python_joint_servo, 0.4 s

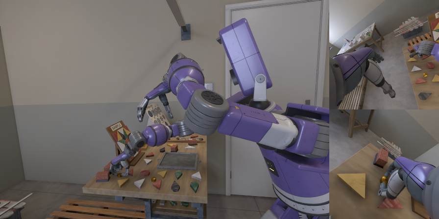R joints 93 45 -66 75 43 -64 52, 666 -309 0, 0 0 -100, 95 -31 0, 10, tips 18 29 107, 18 63 108, 6 43 66, -10 41 58. L joints 134 4 -62 92 66 -115 77, 479 -79 343, 0 0 -100, -100 0 0, 96, tips 15 12 123, 21 -106 124, 4 -106 125, -13 -107 122. Torso joints 394. Base. Camera 536 661 480, -12 -98 -15, -99 13 -5
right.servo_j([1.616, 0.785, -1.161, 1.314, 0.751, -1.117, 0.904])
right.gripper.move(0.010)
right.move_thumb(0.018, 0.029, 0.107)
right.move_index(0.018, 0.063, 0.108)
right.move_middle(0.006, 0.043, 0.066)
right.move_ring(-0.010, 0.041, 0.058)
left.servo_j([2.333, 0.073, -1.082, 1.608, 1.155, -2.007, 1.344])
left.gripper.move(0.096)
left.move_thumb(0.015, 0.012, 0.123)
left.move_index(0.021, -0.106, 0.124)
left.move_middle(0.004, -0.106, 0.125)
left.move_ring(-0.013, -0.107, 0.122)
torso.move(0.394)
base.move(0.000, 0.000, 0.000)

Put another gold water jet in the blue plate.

right.servo_j([1.669, 0.812, -1.129, 1.374, 0.787, -1.207, 0.882])
right.gripper.move(0.000)
right.move_thumb(0.018, 0.034, 0.104)
right.move_index(0.019, 0.055, 0.105)
right.move_middle(0.006, 0.044, 0.063)
right.move_ring(-0.010, 0.043, 0.056)
